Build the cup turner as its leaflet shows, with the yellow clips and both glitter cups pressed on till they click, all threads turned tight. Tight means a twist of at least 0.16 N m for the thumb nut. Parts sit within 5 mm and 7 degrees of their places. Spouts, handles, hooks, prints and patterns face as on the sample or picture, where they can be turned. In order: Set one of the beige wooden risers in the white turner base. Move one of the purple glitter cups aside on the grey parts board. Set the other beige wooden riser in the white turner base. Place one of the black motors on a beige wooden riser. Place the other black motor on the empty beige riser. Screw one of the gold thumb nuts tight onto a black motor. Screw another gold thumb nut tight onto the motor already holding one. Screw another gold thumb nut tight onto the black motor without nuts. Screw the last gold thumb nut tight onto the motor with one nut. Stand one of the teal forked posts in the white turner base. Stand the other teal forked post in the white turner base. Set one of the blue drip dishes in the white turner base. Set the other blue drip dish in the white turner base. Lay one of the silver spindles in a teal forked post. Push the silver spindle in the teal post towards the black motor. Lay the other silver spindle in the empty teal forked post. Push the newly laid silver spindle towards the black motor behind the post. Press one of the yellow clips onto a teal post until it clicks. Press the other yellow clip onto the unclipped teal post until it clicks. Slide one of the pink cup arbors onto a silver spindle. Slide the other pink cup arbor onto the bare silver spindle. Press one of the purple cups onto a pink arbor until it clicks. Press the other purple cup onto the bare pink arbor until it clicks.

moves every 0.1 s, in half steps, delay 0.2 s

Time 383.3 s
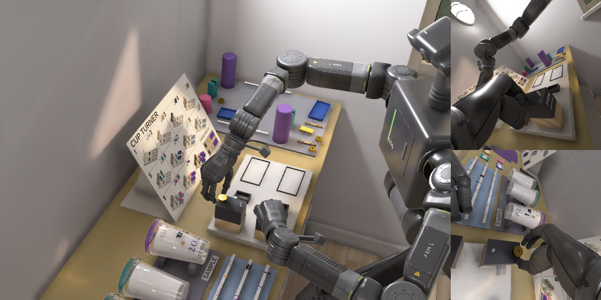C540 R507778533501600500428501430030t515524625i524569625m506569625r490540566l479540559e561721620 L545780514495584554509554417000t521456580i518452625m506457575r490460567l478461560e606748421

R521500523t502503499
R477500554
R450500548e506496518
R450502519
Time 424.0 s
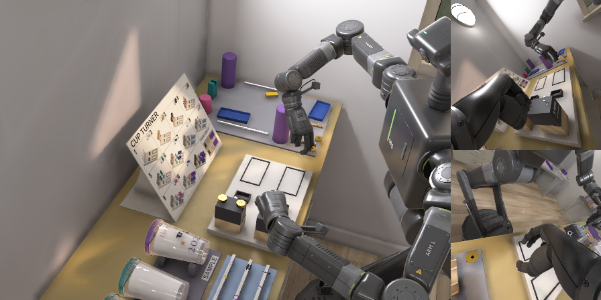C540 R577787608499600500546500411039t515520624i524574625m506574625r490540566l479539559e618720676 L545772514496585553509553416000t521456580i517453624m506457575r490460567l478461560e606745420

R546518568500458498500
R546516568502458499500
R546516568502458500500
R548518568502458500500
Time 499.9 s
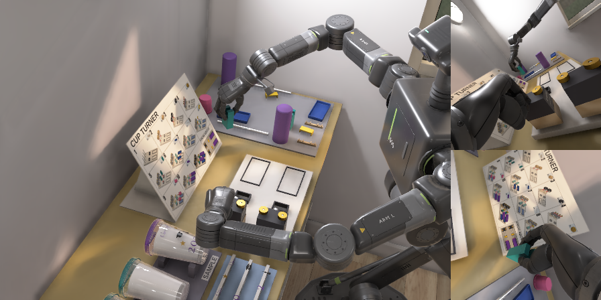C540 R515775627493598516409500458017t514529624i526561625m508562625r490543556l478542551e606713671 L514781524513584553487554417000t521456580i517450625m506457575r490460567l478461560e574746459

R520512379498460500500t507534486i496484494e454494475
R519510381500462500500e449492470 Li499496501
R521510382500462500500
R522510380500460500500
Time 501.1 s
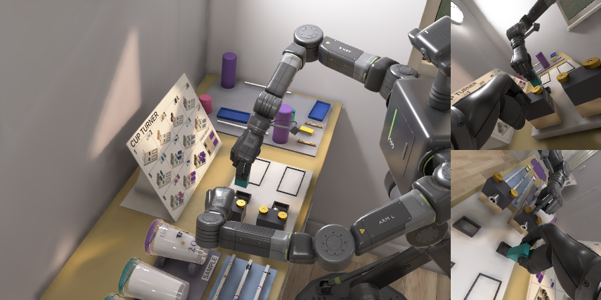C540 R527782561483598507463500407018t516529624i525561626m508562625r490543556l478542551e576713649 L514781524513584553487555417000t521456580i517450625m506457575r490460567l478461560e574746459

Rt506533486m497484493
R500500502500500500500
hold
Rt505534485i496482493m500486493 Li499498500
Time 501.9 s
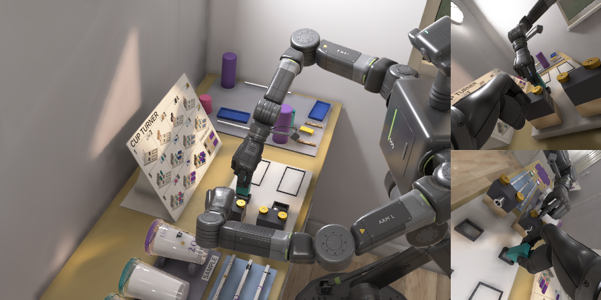C540 R527785558483598506466500406018t517529624i524562626m506561625r490543556l478542551e574716646 L514781524513584553487555417000t521456580i517450625m506457575r490460567l478461560e574746459

hold
R500500502
Rt503534485m499486494 Li499497500
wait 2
R500504502499496498500
R498508501499494496500t502533486
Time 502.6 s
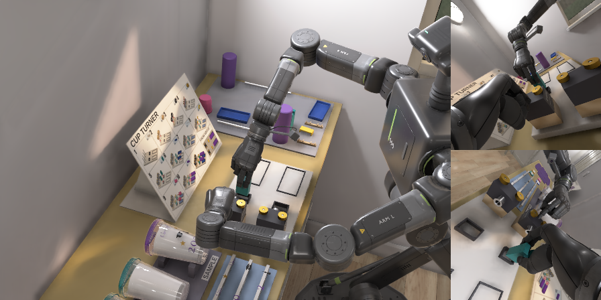C540 R527785558483598506466500406018t517529624i524562626m506561625r490543556l478542551e574716646 L514781524513584553487555417000t521456580i517450625m506457575r490460567l478461560e574746459

R498510501499492496500
R498510500499494496500
R500510500499496498500
R500510500
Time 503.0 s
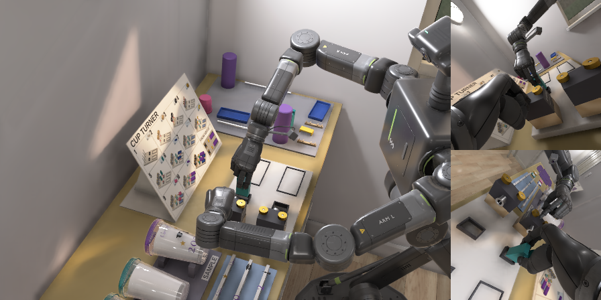C540 R527786558485599505469500405018t516529624i524562626m506561626r490543556l478542551e574716646 L514781524513584553487555417000t521456580i517449625m506457575r490460567l478461560e574746459

R500512502
R500512502t503532487i497483494m499486494
R500514502
R500514502
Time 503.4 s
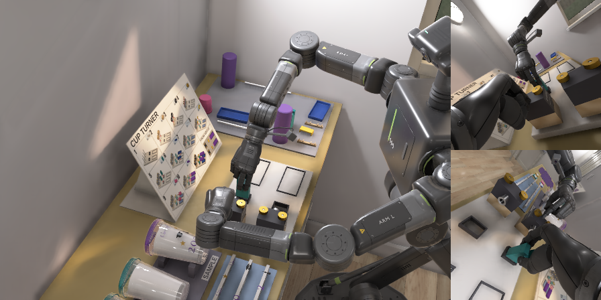C540 R527788558486599504471500404018t516529624i524562626m506562626r490543556l478542551e574718645 L514781524513584553487555417000t521456580i517449625m506457575r490460567l478461560e574746459

R500518502
R500520502
R500522502
R499524504e497504495
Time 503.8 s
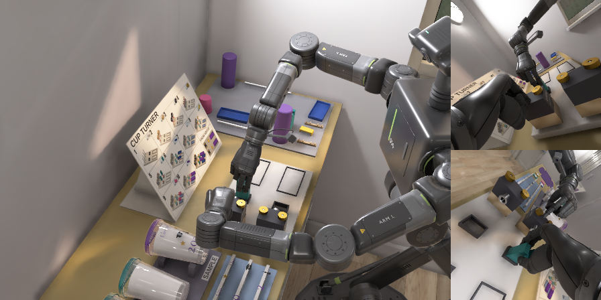C540 R527790558485599504471499404018t516529624i525562626m506562626r490543556l478542551e574719645 L514781524512584553487555417000t521456580i517449625m506457575r490460567l478461560e574746459

R499526504
R499528504t502533486i496482493m499486493
R499530504
R499530504
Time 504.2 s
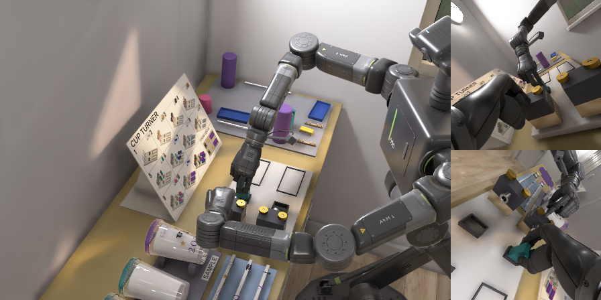C540 R527791558485599504471499404017t516529624i525562626m506562626r490543556l478542551e573719645 L515781524512584553487554417000t521456580i517449625m506457575r490460567l478461560e574746459

R499530504t504536484i497480491m500483491
R499534504t505539482i497478491m500482491
R499536506t505540481m500481491
hold
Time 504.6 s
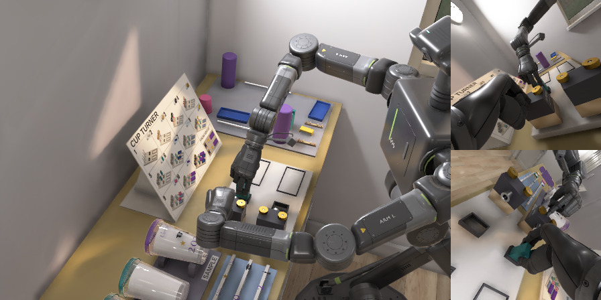C540 R527793557485599504471499404017t515528624i524561626m506561625r490543556l478542551e573720644 L515781524512584553487554417000t521456580i517449625m506457575r490460567l478461560e574746459

R498500500500500500500m497483492 L501530504
R498498500t504542480
hold
hold
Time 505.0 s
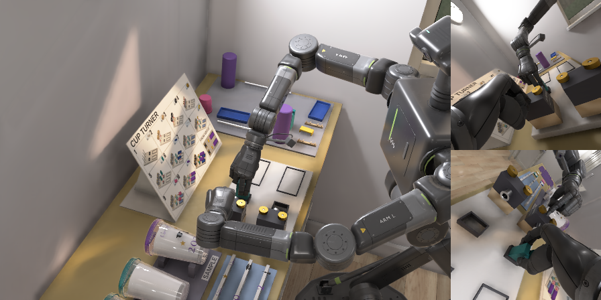C540 R527793558485599504470499404017t517527624i526560625m510559624r490543556l478542551e573720644 L515781524512584553487555417000t521456580i517449625m506457575r490460567l478461560e574746460

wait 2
Rt501523493i496490496m501491496
Rt499500500i500499500m500499500 L503530503
Rt500499500i500501500m500501500
Rt500499500i501502500m500502500
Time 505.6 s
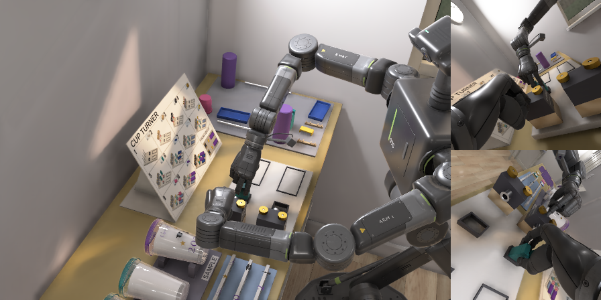C540 R527793557484599503471499404018t516526624i525560625m504560624r490543556l478542551e573720645 L514781524512584553487555417000t521456580i517449625m506457575r490460567l478461560e574746460

Rt500499500i501502500m500502500
Rt500499500i501503500m499503500
Rt500494499i500510500m500509500r500498504l500499503
Rt499494500i498511500m502510501
Rt499497500m503509501r500498507l501498506
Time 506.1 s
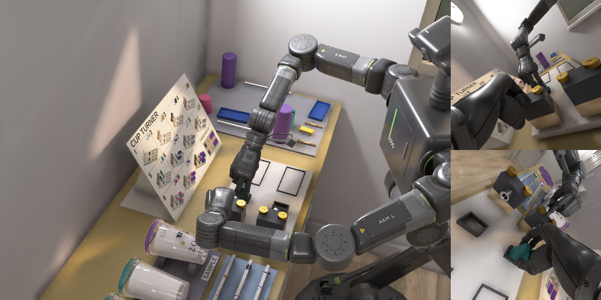C540 R527793557484599503471499404024t516523625i527563625m503562625r490543556l478542551e573720644 L514781524513584553487555417000t521456580i517449625m506457575r490460567l478461560e574746459

Rt499500500i498504500l500499504
Rl500500503
Rt500501500i499500500r500500502l500500502
Rt500501500r500500502
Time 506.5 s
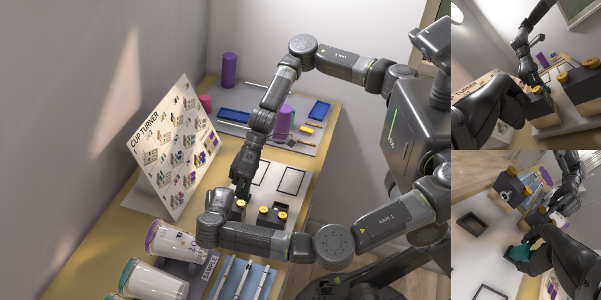C540 R527793557484599503471499404039t515519625i525573625m506573625r490541562l478540556e573720645 L514781524513584553487555417000t521456580i517449625m506457575r490460567l478461560e574746459

hold
Rr500500502l500500501
Li500499500
hold
R498496500l501499501
R500478500
R500452500
R500420502 L503528503
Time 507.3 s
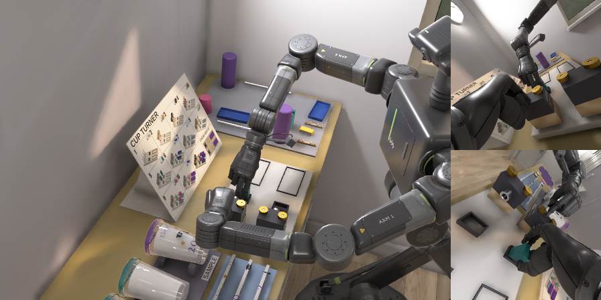C540 R527793557484599503471499404038t515520624i524573625m506573626r490541566l478540559e573720645 L514781524513584553487555417000t521456580i517449625m506457575r490460567l478461560e574746459

R499396504500502498500e509448512
R505384513500506498500e518438519
R512388529499514498500
R524416555498526500500
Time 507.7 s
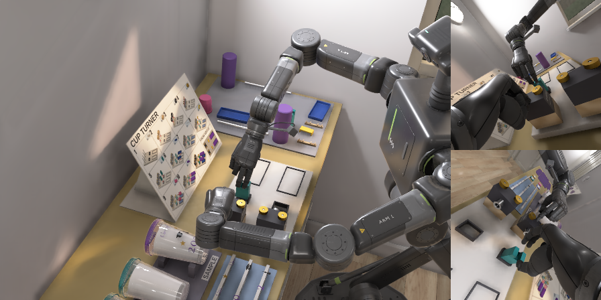C540 R527780558484599503470499404038t515520624i524573625m506573626r490541566l479539559e574714646 L514781524513584553487555417000t521456580i517449625m506457575r490460567l478461560e574746459

R533456577497536497500
R537484591497540497500
R534496594495542497500
R527500595497542497500 Li499499500
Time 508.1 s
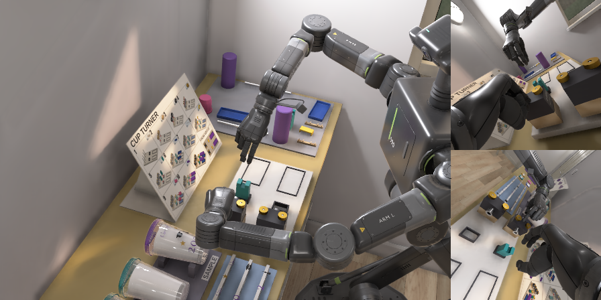C540 R531763566486599504457498410038t515520624i524573625m506573626r490541566l479539559e583706655 L514781524513584553487555417000t521456580i517449625m506457575r490460567l478461560e574745460

R523502598497544497500
R514502598497544497500
R509502603497544497500
R505502604497542497500
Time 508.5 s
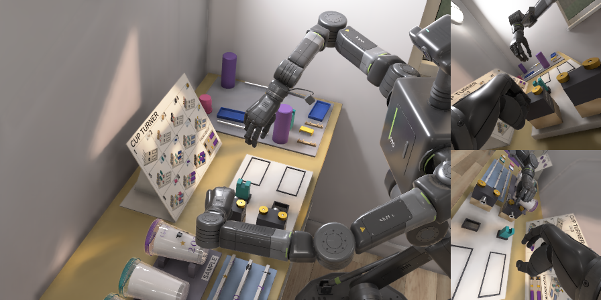C540 R537763585488599505433496425038t515520624i524573625m506573626r490541566l479539559e599709667 L514781524513584553487555417000t521456580i517449625m506457575r490460567l478461560e574745460

R504502606497542497500
R509502605497542497500
R512502607497542497500
R520502609497542497500 L503528503
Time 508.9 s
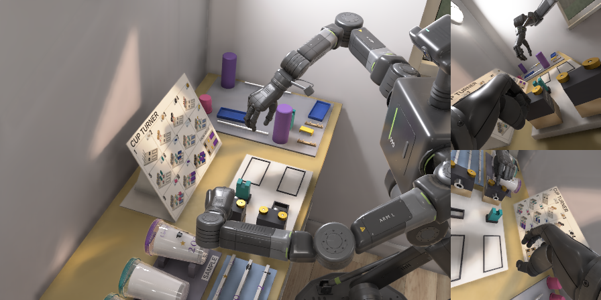C540 R539763605491600505415495447038t515520624i524573625m506573626r490541566l479539559e615712675 L514781524513584553487555417000t521456580i517450625m506457575r490460567l478461560e574745460

R526502609497542497500
R533502606497544497500e587524506
R538500601497544497500e586530501 Li499498500e502516500
R546500593497542497500e585536495
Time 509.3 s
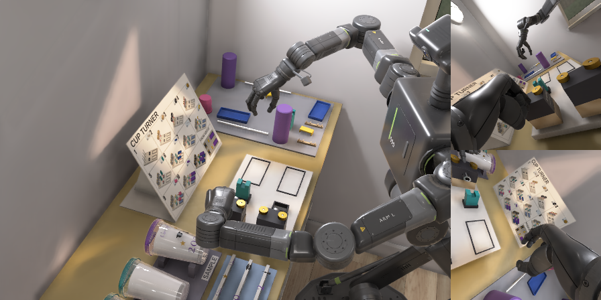C540 R543764626494600504404495473038t515520624i524573625m506573626r490541566l479539559e631716678 L515781524512584553487555417000t521456580i517450625m506457575r490460567l478461560e574745460

R554500584497542497500e586526493 Li499497500
R565502574497542495500e585528487 Li499497500
R573504566497542495500e586522483
R575510558497542497500e585524477
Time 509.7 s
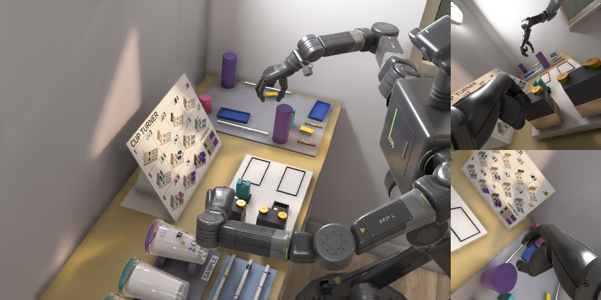C540 R552764644496600502400496502038t515520624i524573625m506573626r490541566l479539559e648721678 L515781524512584553487554417000t521456580i517450625m506457575r490460567l478461560e574746459

R576528552497540497500e589522471 Li499497500
R562552541499534498500e576522472 Li499497500
R545576529499524498500 Li499497500
R523584516499514498500
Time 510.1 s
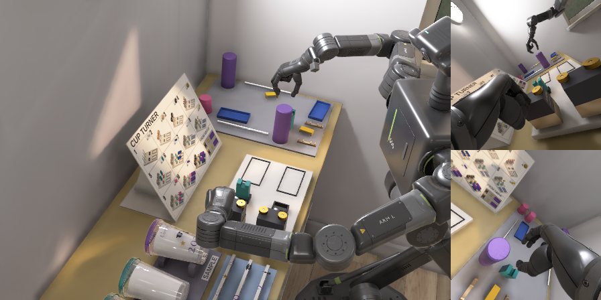C540 R567766656499600500404499529038t515520624i524573625m506573626r490541566l479539559e665726674 L515781524512584553487554417000t521456580i517450625m506457575r490460567l478461560e574746459

R509568506
R500538500 Li499497500
R499516498 Li499496500
hold
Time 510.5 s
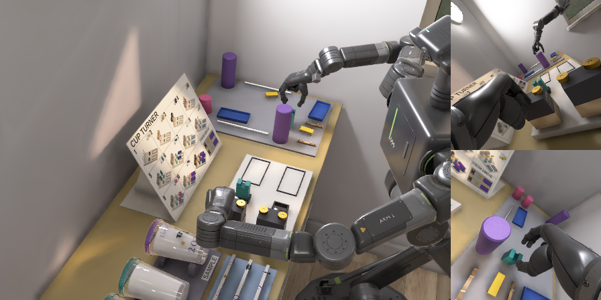C540 R574780661499600499408500540038t515520624i524573625m506573626r490541566l479539559e672727671 L515781524512584553487554417000t521456580i517450625m506457575r490460567l478461560e574746460

hold
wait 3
R494498499
hold
hold
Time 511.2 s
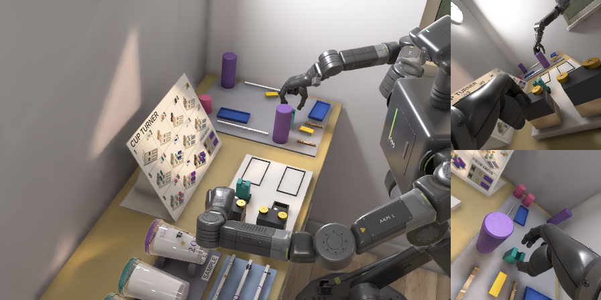C540 R574782660500600499408500540038t515520624i524573625m506573626r490541566l479539559e672727671 L515781524512584553487554417000t521456580i517450625m506457575r490460567l478461560e574746460

hold
R496516499
R496532499502500499500
R496550501e495508503
R496554501
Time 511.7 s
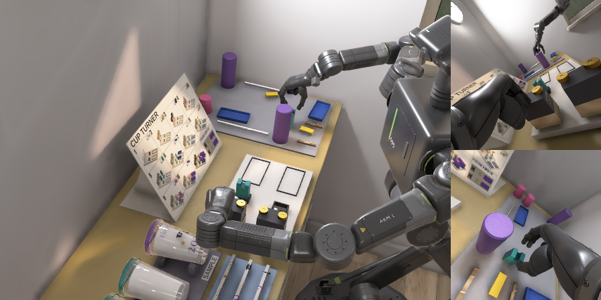C540 R573782660499600499408500540038t515520624i524573625m506573626r490541566l479539559e672727671 L515781524512584553487554417000t521456580i517449625m506457575r490460567l478461560e574746460

R498552500
R499542498
R497526497
R496510499
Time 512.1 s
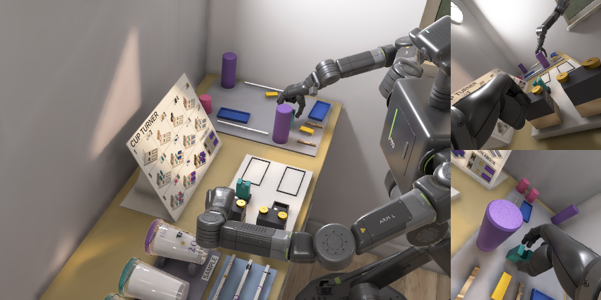C540 R573792661500600500408500540038t515520624i524573625m506573626r490541566l479539559e670728672 L515781524512584553487554417000t521456580i517449625m506457575r490460567l478461560e574746459

hold
Rt500503500i500497500m500497500
Rt500508500i500491500m500491500
Rt500512500i500488500m500488500
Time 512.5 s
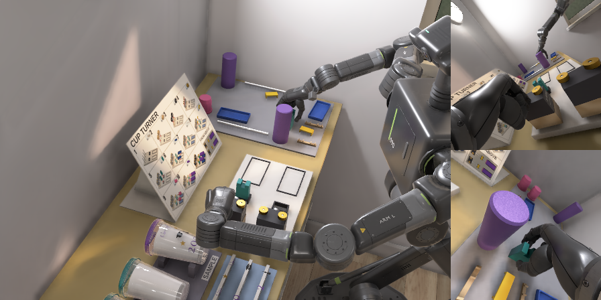C540 R573796661500600500408500540038t515520624i524573625m506573626r490541566l479539559e669728672 L515781524512584553487554417000t521456580i517449625m506457575r490460567l478461560e574746459

Rt500511500i500488500m501488500
Rt500506500i500494500m500494500
Rt501508498i499496499m500496498
Rt502524491i498490496m499490494r500500497l500500498
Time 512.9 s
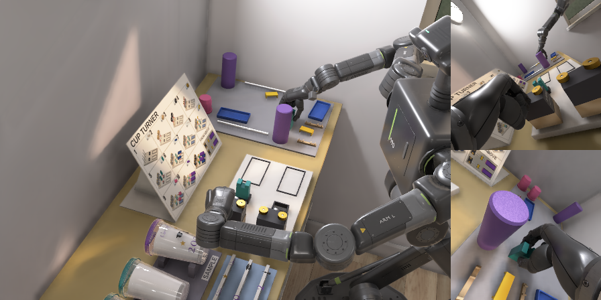C540 R573796661500600500408500540021t515528625i524564626m506563626r490541566l479539559e669728672 L515781524512584553487554417000t521456580i517449625m506457575r490460567l478461560e574746459

Rt504537483i497483493m499484491
Rt505538481i497481491m499482490l501500497
Rt505538481i497480491m499481490r500500497l501501497
hold
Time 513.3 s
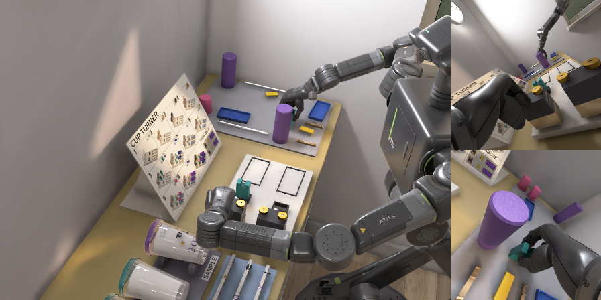C540 R573796661500600500408500540018t515530624i524563626m506563625r490541564l479539558e669728672 L515781524512584553487554417000t521456580i517449625m506457575r490460567l478461560e574746459

Rr499500497l500500498
Rr499500497l500500498
hold
R497486497r500501497l500501498
R497464497
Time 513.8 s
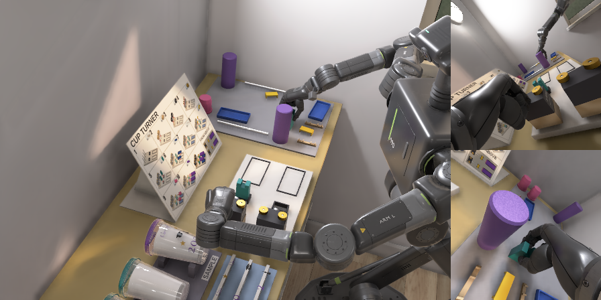C540 R573796661500600500408500540017t515530624i524563625m505563625r490540560l479540554e669728672 L515781524512584553487554417000t521456580i517449625m506457575r490460567l478461560e574746459

R498432500e513494495
R498404500r500501498l500501498e516498493
R498382500e513500495
R496372499e500496500
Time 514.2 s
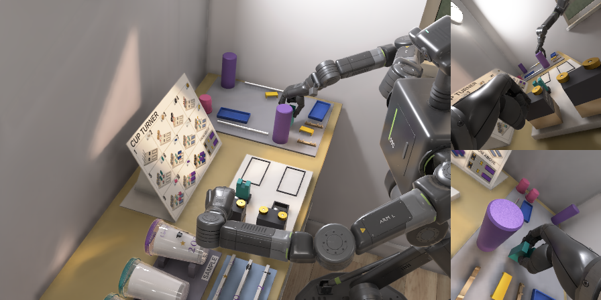C540 R573790661500600500408500540017t516530624i524563625m505563625r490541558l479541552e670727672 L515781524512584553487554417000t521456580i517450625m506457575r490460567l478461560e574746459

R496374499r500502499e488494506
R496374499e479496510
R489378493500496500500e466494515
R479380485500490500500e442490521
